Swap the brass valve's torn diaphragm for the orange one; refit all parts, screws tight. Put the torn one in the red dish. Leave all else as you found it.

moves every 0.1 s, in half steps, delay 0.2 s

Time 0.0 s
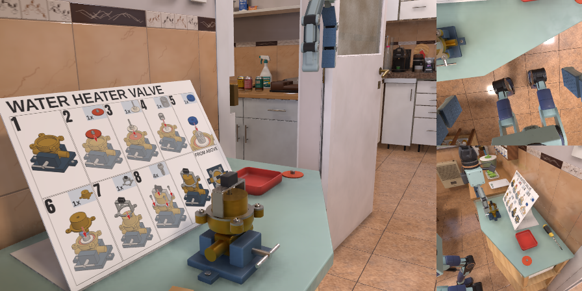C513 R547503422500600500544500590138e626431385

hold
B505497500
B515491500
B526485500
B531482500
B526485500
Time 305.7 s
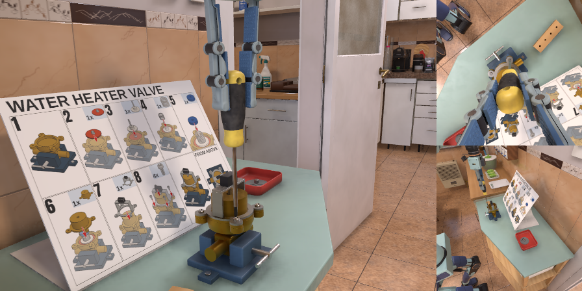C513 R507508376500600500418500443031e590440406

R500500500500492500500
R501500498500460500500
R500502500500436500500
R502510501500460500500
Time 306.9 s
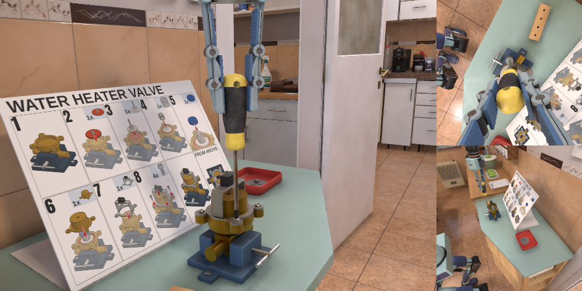C513 R507509376500600500401500489031e590439403

R498508499500616500500e500498491
R500508500500616500500
R497508501500616500500
R497508501500616500500
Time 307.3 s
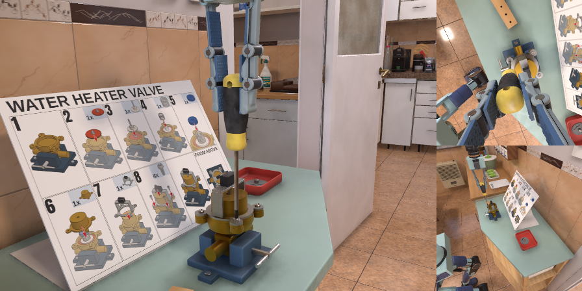C513 R507509376500600500427500569031e591438399

R497508501500614500500
R499508502500616500500
R498508499502616501500
R500508500502616501500
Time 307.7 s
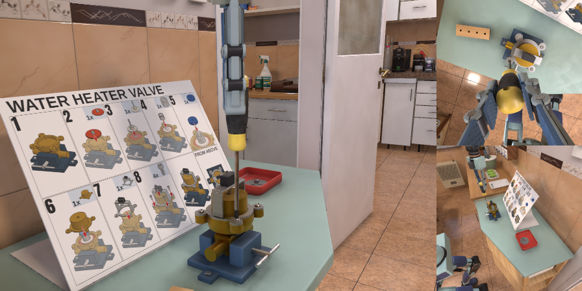C513 R507509376500600500505500600031e592438396

R499508502500616500500
R498508504500616500500
R499508502500614500500
R500508500502616501500
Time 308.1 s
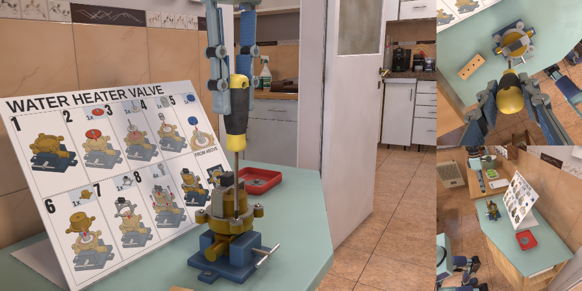C513 R507509376500600500580500560031e592437393

R500508500502616501500
R500508500502614501500
R502506501500610500500
R500498500500568500500
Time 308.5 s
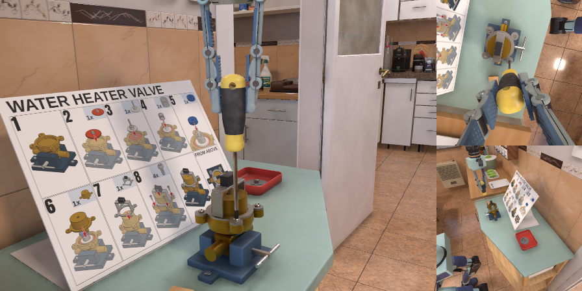C513 R507509377500600500598500479031e593437391

R500492500500516500500
R500490500500456500500
R499494502500406500500
R498498499500388500500
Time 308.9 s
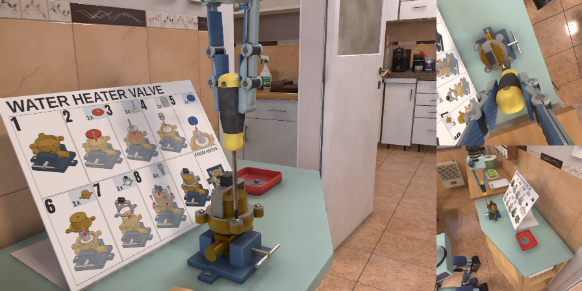C513 R507508377500600500576500435031e594437390

R498500499500384500500
R498500499500382500500
R500500500500384500500
R501500498500382500500e495502517
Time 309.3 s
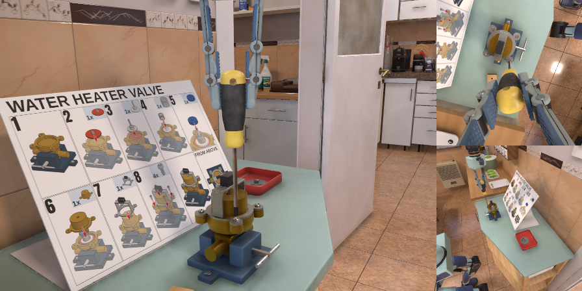C513 R507508377500600500600500509031e593437391

R501498498500382500500
R500500500499382497500
R501500498499382497500
R500500500500384500500
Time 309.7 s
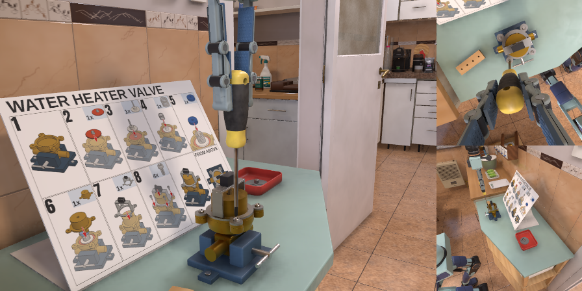C513 R507507376500600500556500583031e593437395

R501500498499384502500
R501500498500382500500
R500500500500384500500
R502500501498384499500
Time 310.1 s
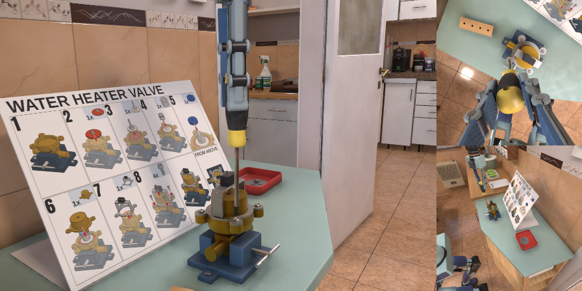C513 R507508376500600500469500595031e592438397

R502500501500382500500
R500500500500382500500
R502500501500384500500e493506525
R501500503500382500500
